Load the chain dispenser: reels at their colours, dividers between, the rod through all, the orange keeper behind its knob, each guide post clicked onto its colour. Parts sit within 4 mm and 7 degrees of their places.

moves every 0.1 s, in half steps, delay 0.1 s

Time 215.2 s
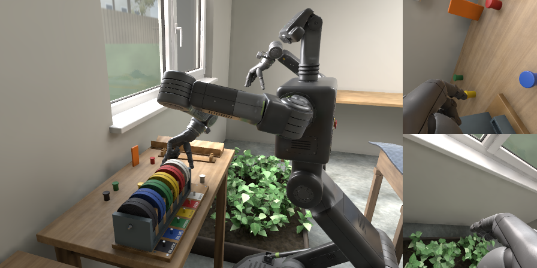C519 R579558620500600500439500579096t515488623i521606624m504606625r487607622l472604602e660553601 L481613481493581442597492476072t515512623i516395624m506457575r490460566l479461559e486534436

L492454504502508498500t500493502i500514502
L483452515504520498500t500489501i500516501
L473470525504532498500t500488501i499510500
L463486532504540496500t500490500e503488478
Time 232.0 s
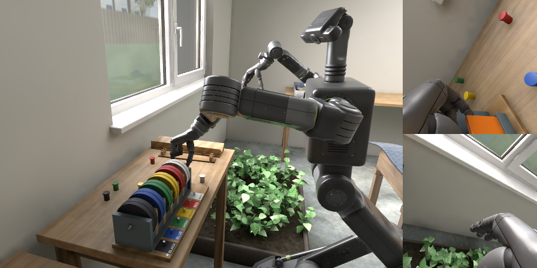C519 R574558610500600500425500566096t515488623i521606624m504606625r487607622l472604602e657552605 L484610478489592461596500472025t515482624i514431626m506455563r490457556l478458551e515534416

Lt500502500i500499500
Lt500502500i500498500
Lt500505500i500492500m500501502r500501502l500501501
Li500490500m500502506r500502504l501502503
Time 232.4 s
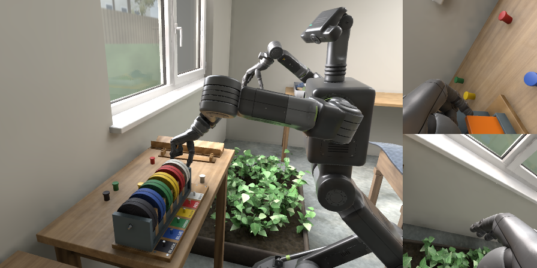C519 R574558610500600500425500567096t515488623i521606624m504606625r487607622l472604602e657552605 L484610478489592461596500472028t514485624i514430626m506455563r490457556l478458551e515534416

Lt500502500m500502507r500503505l501503504
Lt501499500m500501507r500501506l501501505
Li501499500m500500505
Lm500499504r500500504l500500503
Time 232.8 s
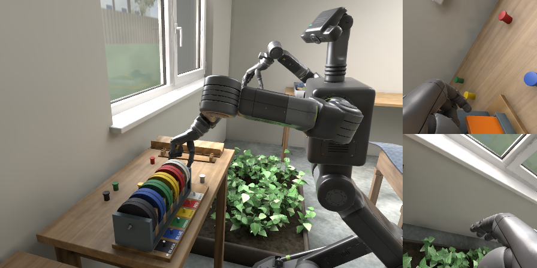C519 R574558610500600500425500567096t515488623i521606624m504606625r487607622l472604602e657552605 L484610478489592461596500472035t515488624i514420626m506457570r490460561l479461556e515534416

Lt500499500
Ll500500502
Lr500500501
Li500501500
L500484498t500497500i500503500
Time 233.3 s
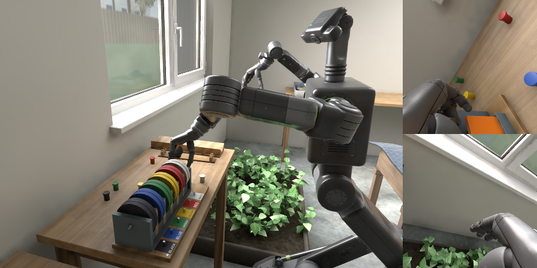C519 R574558610500600500425500567096t515488623i521606624m504606625r487607622l472604602e657552605 L484610478489592461596500472034t515487624i515420626m506456574r490460566l479461560e515534416

L500462498t500493499i500507499m500500498r500500499l500500499
L489434494500502500500t500498500i500502500m500501500r499500500l501500500
L471414488500504500500t500501500i500498500m500500501
L443422476498508500500r500500501l500500501
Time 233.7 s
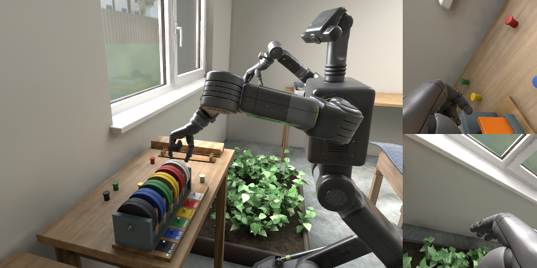C519 R574558610500600500425500567096t515488623i521606624m504606625r487607622l472604602e657552605 L483602478488591461596500471028t515483624i515424625m506457574r490460566l479461559e516531415

L416450466498510500500e509486467
L397486459498512502500e504502472
L391508458498514502500
L391520458498514502500
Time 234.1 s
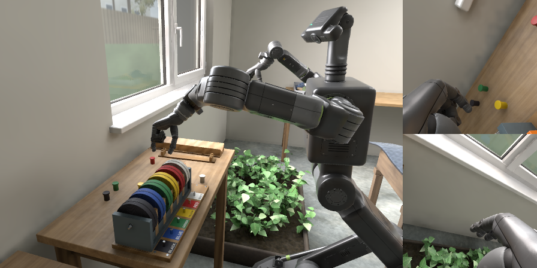C519 R574559610500600500425500566096t515488623i521606624m504606625r487607622l472604602e657552605 L463594471485591461593499463031t515485624i515421625m506456575r490460566l478461560e517529407

L391522458498514502500
L391522458497514504500
L391522458497516504500e493530505
L395528459499514504500e490532517
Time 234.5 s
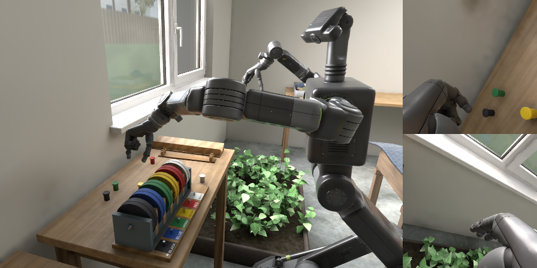C519 R574558610500600500425500567096t515488623i521606624m504606625r487607622l472604602e657552605 L445598464482590460590499456031t515485624i515421625m506456575r490460566l478461560e516534406

L395536459500514502500
L410552465500512502500
L429572474500510502500
L456578484500506502500
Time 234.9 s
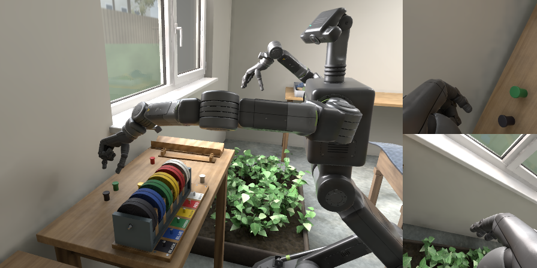C519 R574558610500600500425500567096t515488623i521606624m504606625r487607622l472604602e657553605 L424608457477589462585499448031t515485624i515421625m506456575r490460566l478461560e514545412

L479570491500504502500
L494544497
L502522500
hold
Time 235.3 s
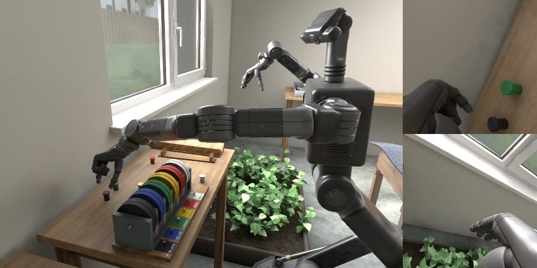C519 R574558610500600500425500567096t515488623i521606624m504606625r487607622l472604602e657553605 L421618456476589462585500447031t515485624i515421625m506456575r490460566l478461560e513552415

L502500498
hold
L500504498t500496500i500503500
L500520498t500495500i500505500
L502536500t500495500
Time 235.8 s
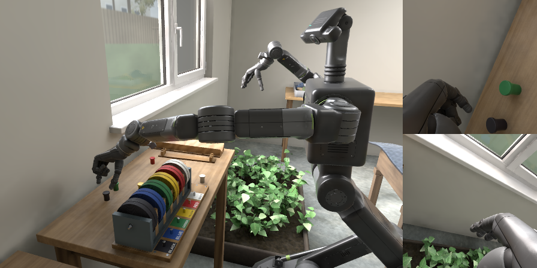C519 R574558610500600500425500567096t515488623i521606624m504606625r487607622l472604602e657553605 L421618456476589462585500447030t515484624i515422625m506456575r490460566l478461560e513552415

L502542500t500496500i500505500
L500536500t500496500i500505500
L500522498t500496500i500505500e501508510
Lt500496500i500505500
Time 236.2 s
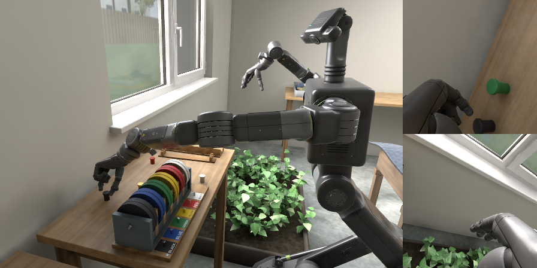C519 R574559610500600500425501567096t515488623i521606624m504606625r487607622l472604602e657553605 L421626456476589462585500447020t515478624i515429625m506456575r490460566l478461560e513557418

Lt500496500i500505500
Lt500496500i500505500
Lt500496500i500505500
Lt500496500i500505500
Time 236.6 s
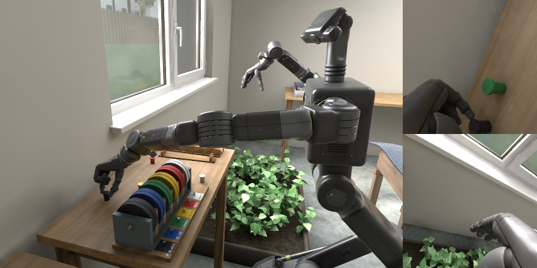C519 R574559610500600500425500567096t515488623i521606624m504606625r487607622l472604602e657552605 L421627456476589462585500447014t515474624i516435626m506456575r490460566l478461560e513557418

Lt500499500i500502500
Lt500494498i501506498m500500499r500500499l501500499
Lt501489497i502511496m500500497r500500497l501500497
Lt501485496i502514495
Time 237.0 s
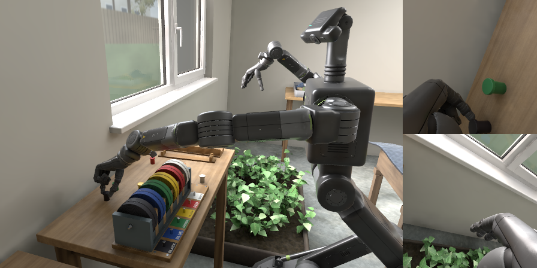C519 R574559610500600500425500567096t515488623i521606624m504606625r487607622l472604602e657552605 L421627456476589462585500447011t515472624i516437626m506456574r490460566l479461560e513556418

Lt501486496m500500497r500500497l501500497
L503482496t501485496m500500497r500500497l501500497
L503458496m500500497r500500497
L512430486500508500500t501486496m500500497r500500497l500500498
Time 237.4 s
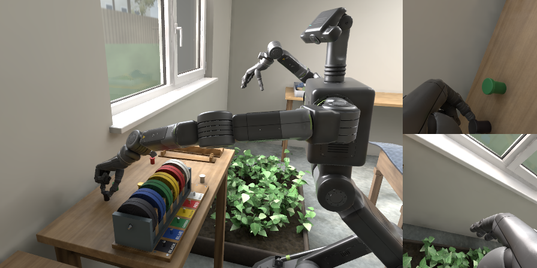C519 R574559610500600500425501567096t515488623i521606624m504606625r487607622l472604602e657552605 L421625456476589462585500447010t515471624i516438625m507456570r490460562l479461555e513555417

L528414470500518500500
L548416448500528500500m500500497r500499497l500500498
L561428436500536500500e538446370
L569444427500542500500m500500497l500499498e549460369
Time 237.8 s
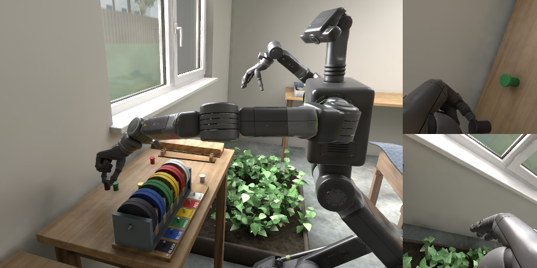C519 R574558610500600500425501567096t515488623i521606624m504606625r487607622l472604602e657552605 L427610450471589465577500436010t515471624i516438625m507456567r490459558l479461553e517544398

L571450425500544498500m500500497r499499498e558474375
L571452427502544498500e565482384
L571452427500544498500e570492393
L569450427500544500500m500499499r500498499l500499499
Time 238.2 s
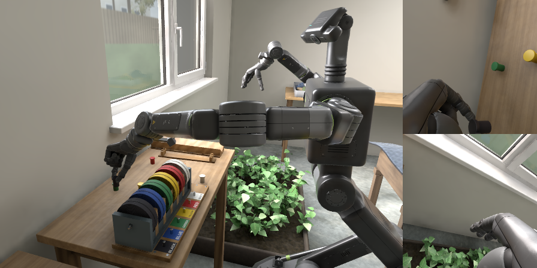C519 R574558610500600500425500567096t515488623i521606624m504606625r487607622l472604602e657552605 L440600436462589475556500417010t515471624i516438625m507456563r490458556l479460552e529540375

L569452427500544498500
L569450427500544498500
L569450427500544498500
L569450427500544500500
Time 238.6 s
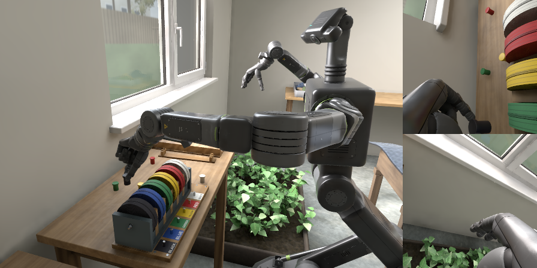C519 R574558610500600500425500567096t515488623i521606624m504606625r487607622l472604602e657553605 L451592425457589485534500406010t515471624i516438625m507455563r490457556l478459551e539542363

L567452427500544500500
L567452427500544498500
L567452427500544498500
L565460428500544498500
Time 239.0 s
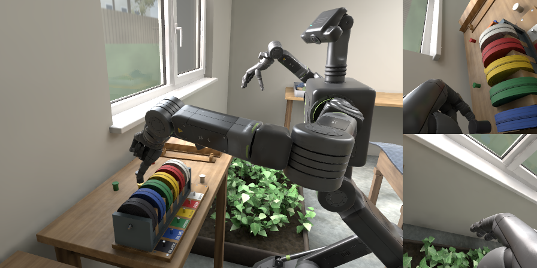C519 R574558610500600500425500567096t515488623i521606624m504606625r487607622l472604602e657553605 L466582410454589499502500400010t515471624i516438625m507455563r490457556l478459551e555547351

L565476428500544498500
L555516437500538498500
L541564451500528498500
L524602471500516498500
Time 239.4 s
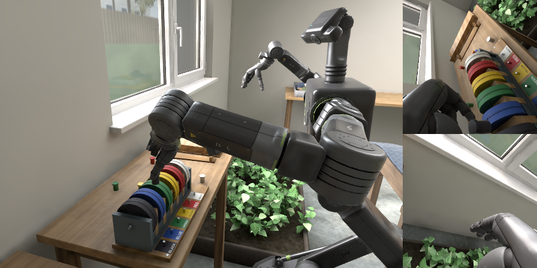C519 R574558610500600500425500567096t515488623i521606624m504606625r487607622l472604602e657553605 L478580398455589512475500403010t515471624i516438625m507455563r490457556l478459551e562550347

L510618487
L502622498498502500500
L500618502
L500600502
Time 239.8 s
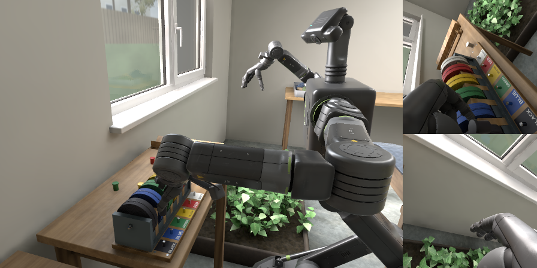C519 R574558609500600500425500567096t515488623i521606624m504606625r487607622l472604602e657553605 L480603395457589513471500404010t515471624i516438625m507455563r490457556l478459551e563552347

L500578500
L498546500
L498520500
hold
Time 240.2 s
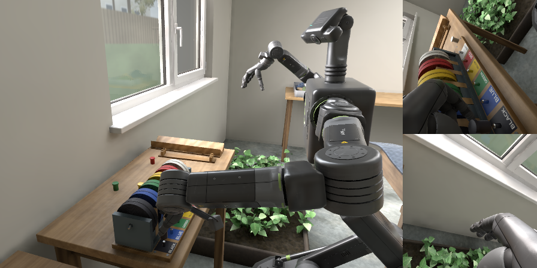C519 R574558609500600500425500567096t515488623i521606624m504606625r487607622l472604602e657553605 L480616395457589513471500404010t515471624i516438625m507455563r490457556l478459551e562553347

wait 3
L500498502
L497498504
hold
hold
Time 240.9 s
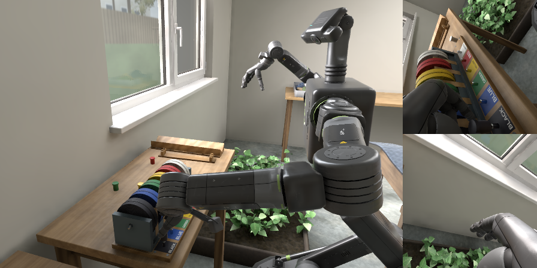C519 R574558609500600500425500567096t515488623i521606624m504606625r487607622l472604602e657553605 L480617395456589513471500404010t515471624i516438625m507455563r490457556l478459551e561553347

hold
L500500500
L500504500
L500508500502500502500
L500512502
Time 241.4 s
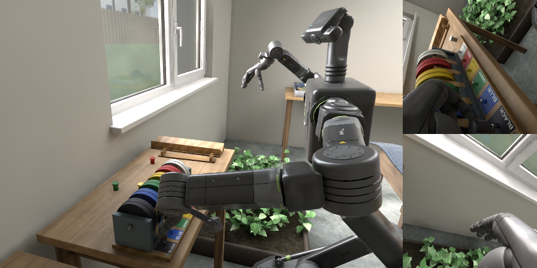C519 R574558610500600500425500567096t515488623i521606624m504606625r487607622l472604602e657553605 L480617395456589513471500404010t515471624i516438625m507455563r490457556l478459551e561553347

L500512502499500504500
L500512502500500502500
L500512500
L500512500
